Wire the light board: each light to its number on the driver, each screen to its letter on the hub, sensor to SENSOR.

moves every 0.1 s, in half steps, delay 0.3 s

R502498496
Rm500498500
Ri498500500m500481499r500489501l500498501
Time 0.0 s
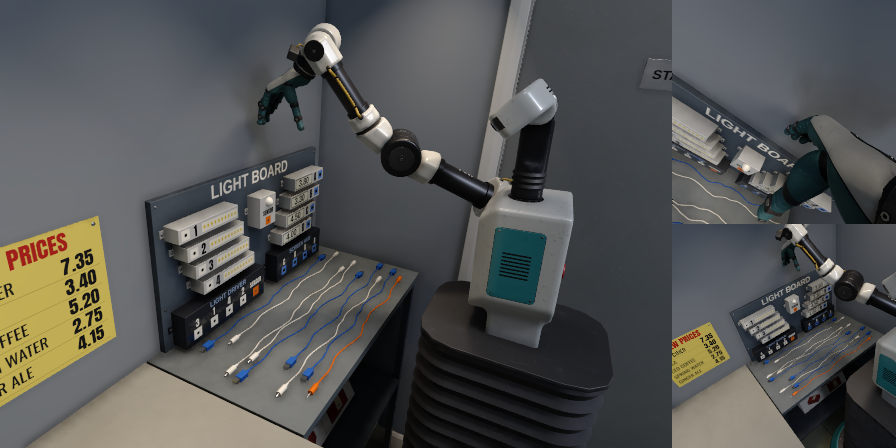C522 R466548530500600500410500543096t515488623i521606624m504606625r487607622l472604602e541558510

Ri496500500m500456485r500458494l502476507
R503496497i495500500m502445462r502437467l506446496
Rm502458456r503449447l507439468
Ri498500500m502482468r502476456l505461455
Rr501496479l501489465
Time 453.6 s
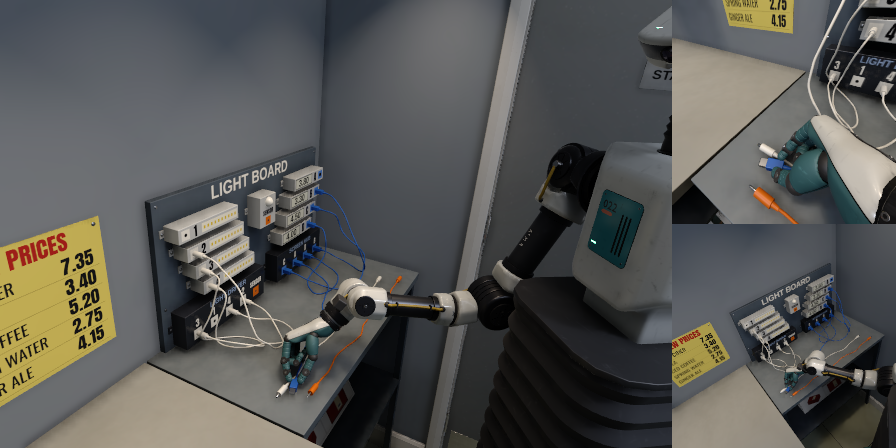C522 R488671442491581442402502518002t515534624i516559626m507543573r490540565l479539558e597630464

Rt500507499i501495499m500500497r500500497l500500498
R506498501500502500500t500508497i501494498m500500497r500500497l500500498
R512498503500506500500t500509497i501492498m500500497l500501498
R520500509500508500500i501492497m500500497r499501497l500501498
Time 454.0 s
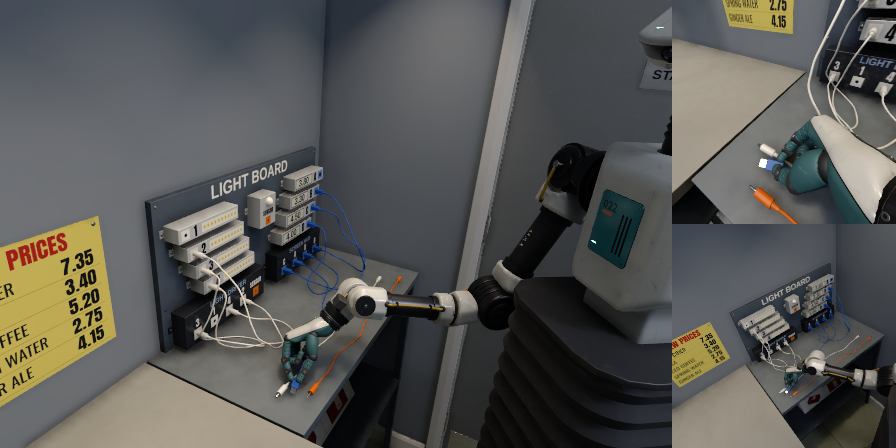C522 R488671442491581442402502518000t516537624i516555624m507544569r491540561l479540555e597630464

R526500516500510500500m500500497l500501498
R527500523500510500500
R527500528500510500500
R523500526m500501499r500502499l500501499
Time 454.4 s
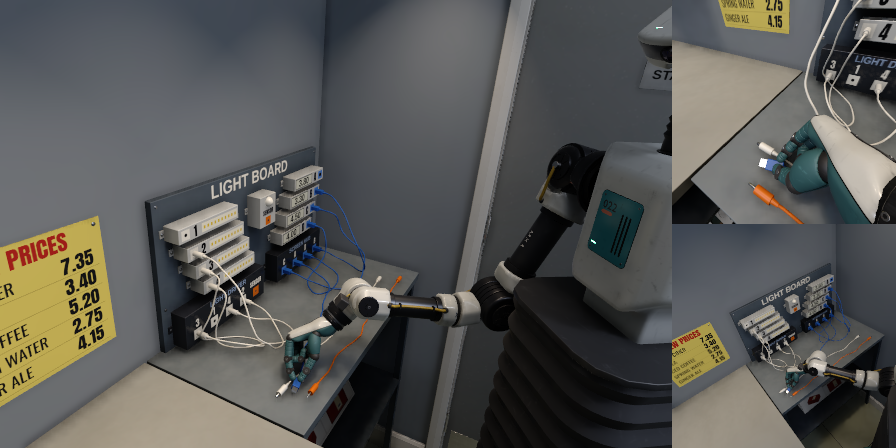C522 R489671442489581442402502521000t516537624i516555625m507544566r490540558l479540553e599630465

R519500522500504500500
R512500512500504500500
R506500505
hold
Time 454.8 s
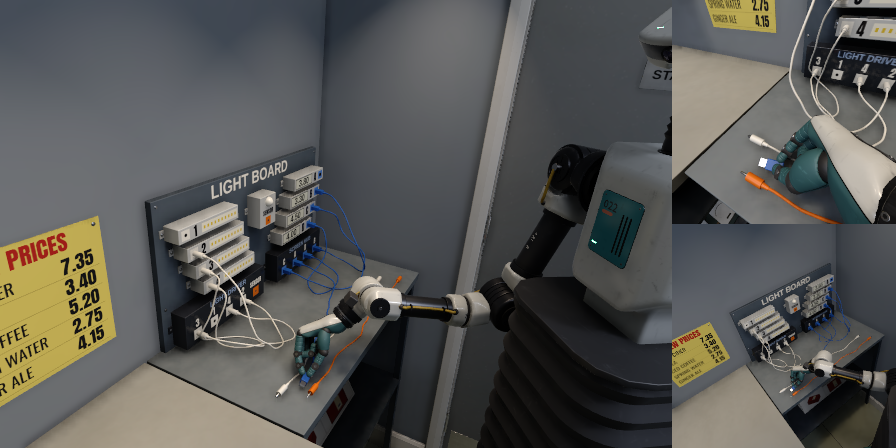C522 R494671447486581443404502527000t516537624i516554624m507544564r490541557l478541551e605632467

hold
Rt500505498i501497499
Rt501500500i500499500
Rt500498500i500502500
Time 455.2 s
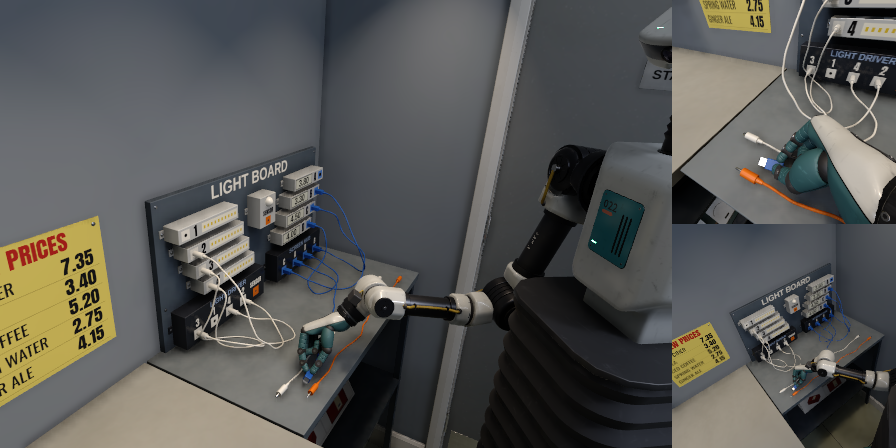C522 R495671449484581443404502529000t517537624i516554624m507545563r490543556l478542551e607632469

Rt500496500i499504500
Rt499491500i499509500m500500502r500499502l500499501
Rt498490501i499511501m500500504r500497503l501497503
Rt497490501i499508501m500499504r500498506l500499504
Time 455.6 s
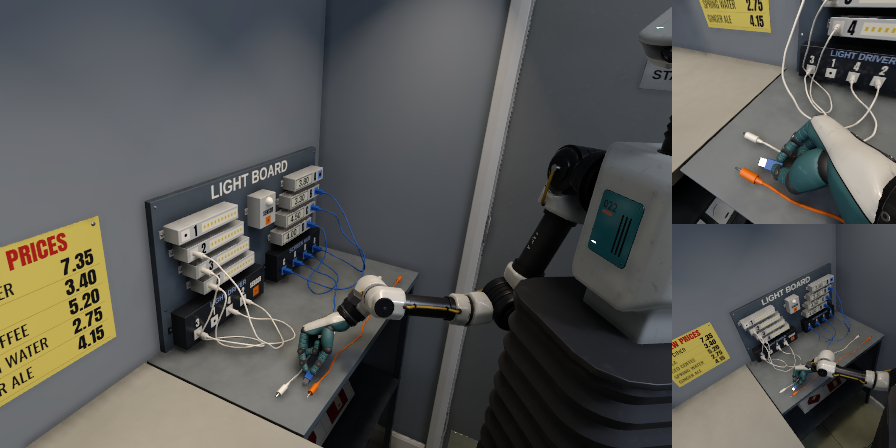C522 R495671449484581443404502529000t517536624i517555624m507545563r490543556l478542551e607632469

Rt498496501m499499507r500499504l500499503
Rt499500500m499500504r500500503l500501504
Rm500501504r500500502l501499504
R500492500m500500502r500500502l501499504
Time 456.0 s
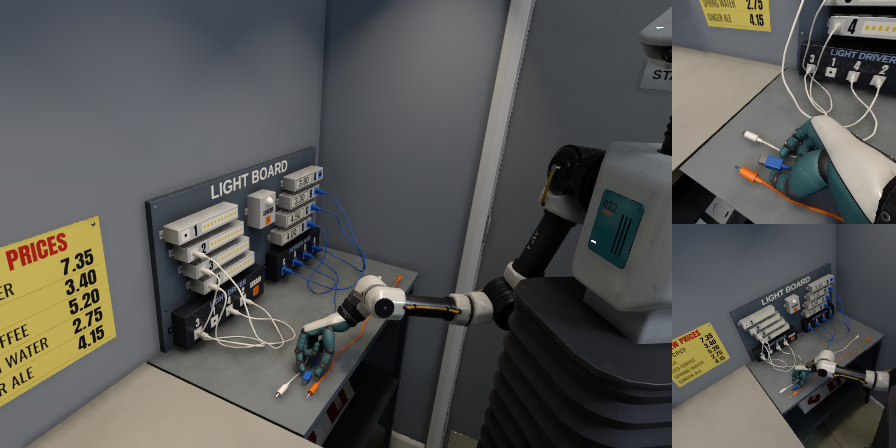C522 R496671449485581443404502529014t516526624i515566625m507545567r490540559l478540554e607632469

R501488503t500501500m500500502r500500502
R505484504m500500502r500500502
R505482504m500500502r500500502
R505484504
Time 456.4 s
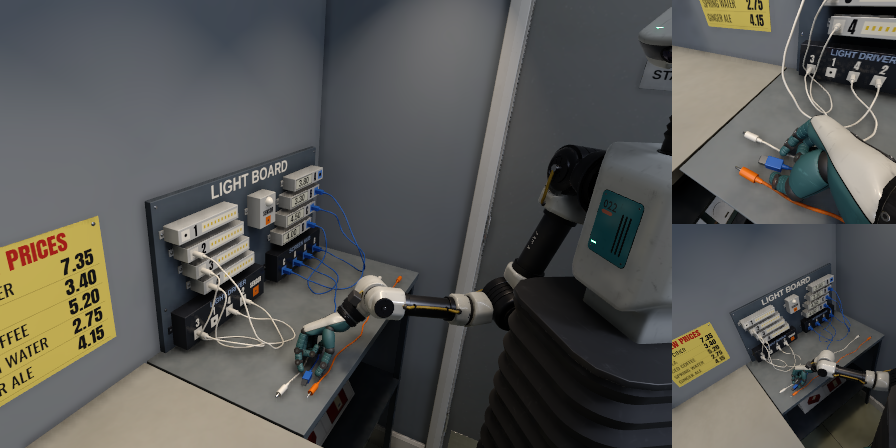C522 R495671449485581443404502529014t515526624i515567625m506544572r490540563l479539558e607632469

hold
hold
hold
R497496492t500501500
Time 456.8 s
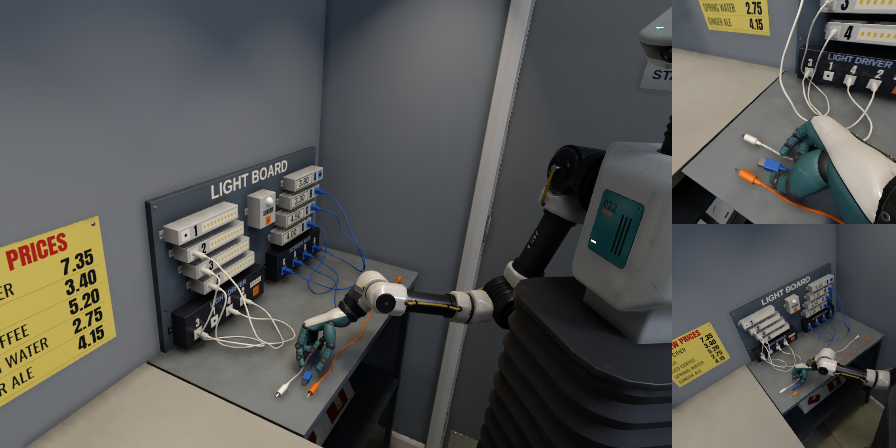C522 R496668450485581443404502529014t515527625i515567625m506544574r490540565l479539559e608632470

R494498489502498501500t500506499i500495499m500500499r500500499l500500499
R493508486t500501500i500499500m500500501r500500501l500500501
R495522491t500504499i500496499m499500500r500501500l500500499
R498528495t500498500i500501500m500500501r500500501l500500501
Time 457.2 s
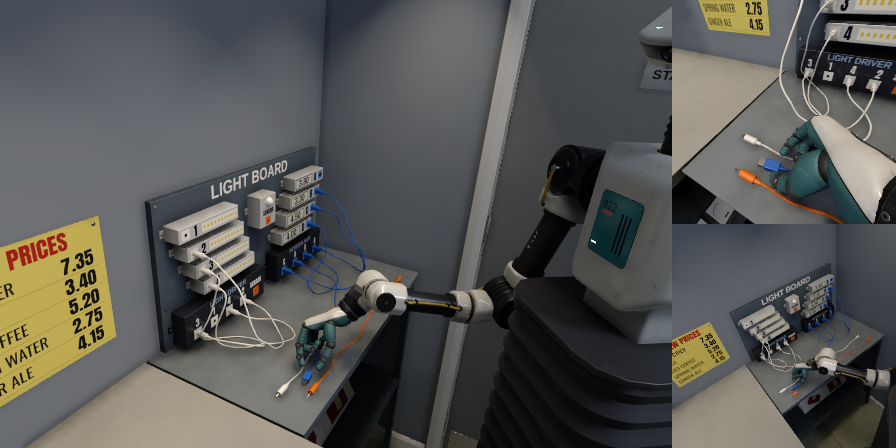C522 R496668450485581443404502529013t515527625i515567625m506544574r490540566l479539559e608632470

R499522497
R502512496
hold
Ri499501501
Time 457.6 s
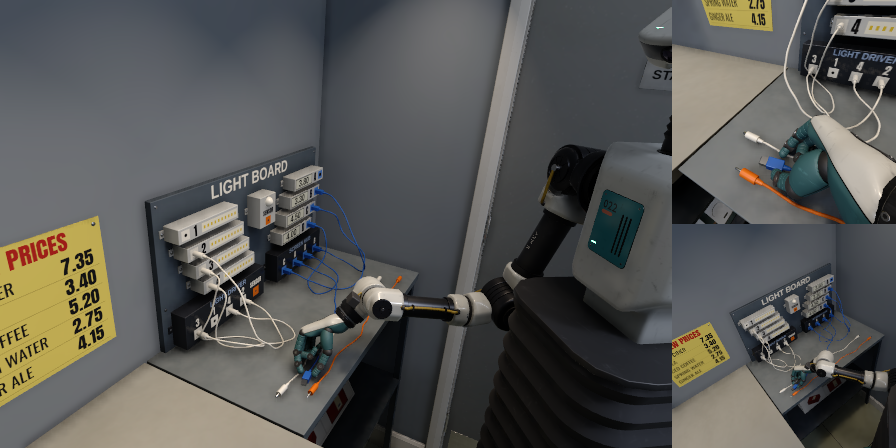C522 R495672449485581443404502528009t515530624i515564625m506544574r490540566l479539559e606632468

hold
Rt499499501
Rt499504500i500496500
hold
Rt500506500i501495500
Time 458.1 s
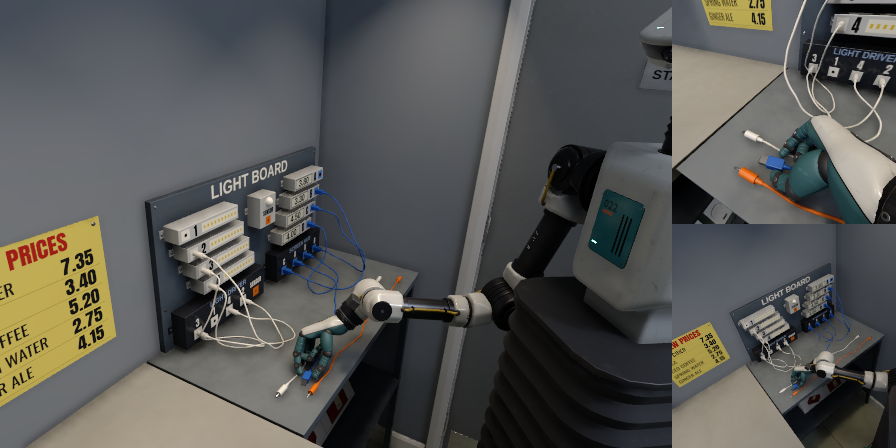C522 R494673449484581443404501528010t515528624i515564625m506544574r490540566l478539560e606632468

Ri501495500
Rt499502500i500497500
Rt500510496i501489496m500500499r500500499l500500499
Rt501522491i503479490m500500497r500500497l501500497
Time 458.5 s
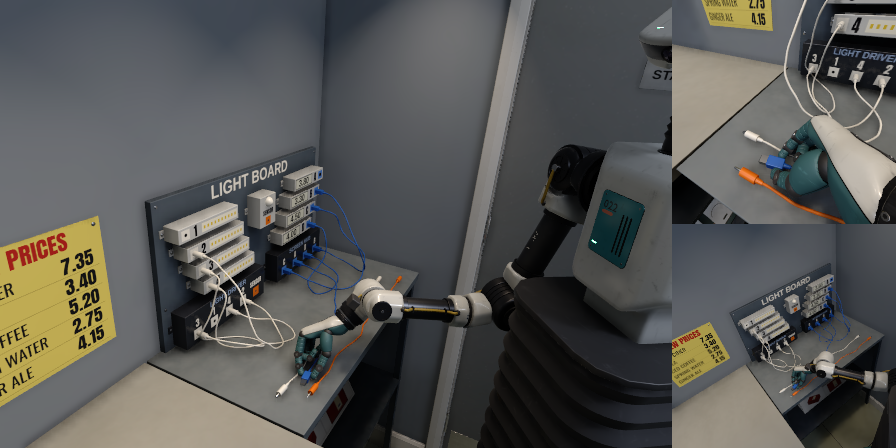C522 R494673449484581443404501528006t516532625i516561626m506544574r490540566l478539560e606632468

Rt503530486i506471485
Ri506473487m500500497r500500497l501501497
R503502499m500500497r500500497l501501497
Rm500500497r500500497
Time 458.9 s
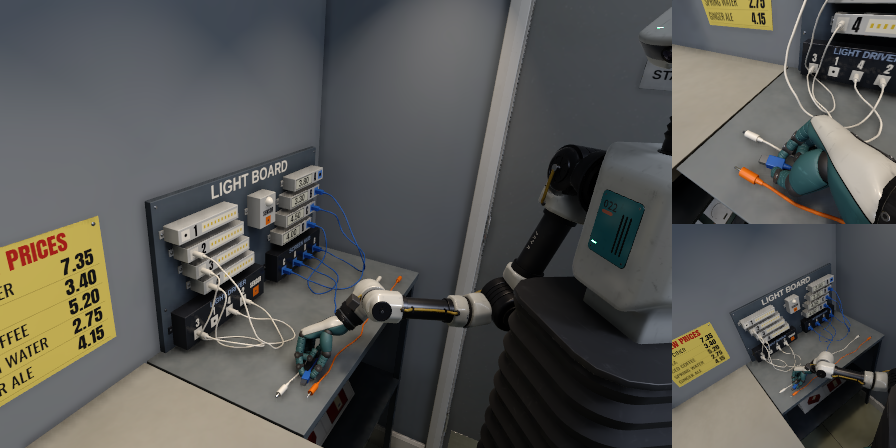C522 R494673448484581443404501528003t516533624i516558625m507544573r490540564l479539558e606632468

Rt502528488m500500497r500500497l500500498
R503498499m500500497r500500497l500500498
R503490499
R503480499m500500497r500501498l500501498
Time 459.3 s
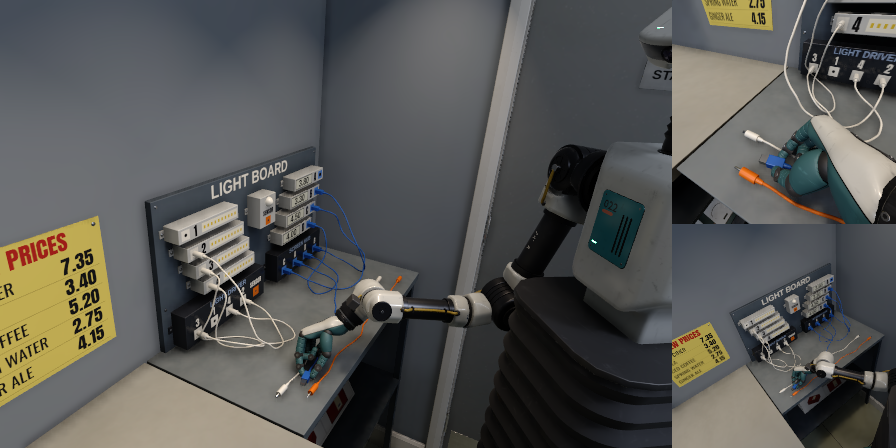C522 R494673448484581443404501528002t516534624i516558625m507544569r490540561l479540555e606632468

R501466498t502521492i504479491m500500497r500501498l500501498
R501466498t501513496i503487495m500500497
Rt500512497i502488496m500501497r499501498l500501499
Rt501512496l500501499
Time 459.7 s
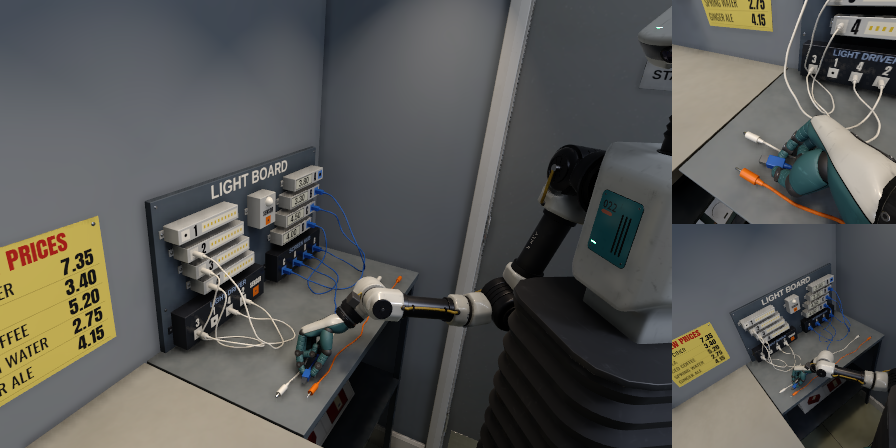C522 R495671449485581443404502528002t516534624i516559625m507544566r490540558l479540553e606632468

Rt501513496r499502499
R501496498
R502492501
R501474513501508498500
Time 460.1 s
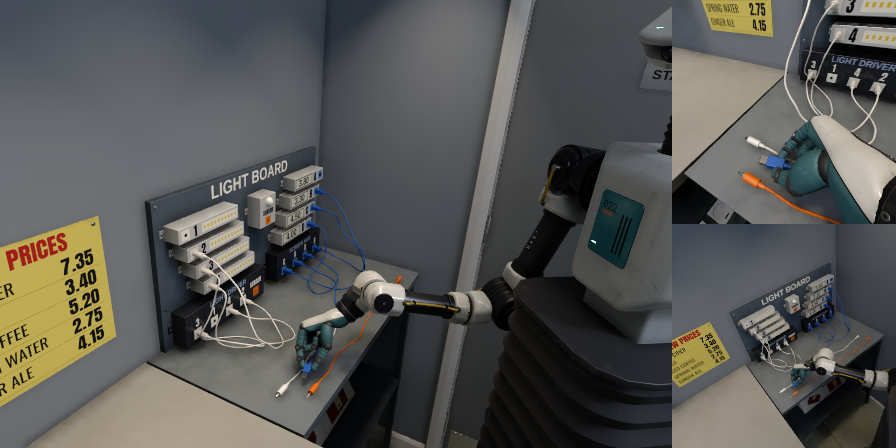C522 R495668449485581443404502528004t515533624i516559625m507545562r490541556l478542551e606632468

R502452529500518496500
R504430554502528495500
R508422576502536495500
R510424590504540495500t502514495i502486495
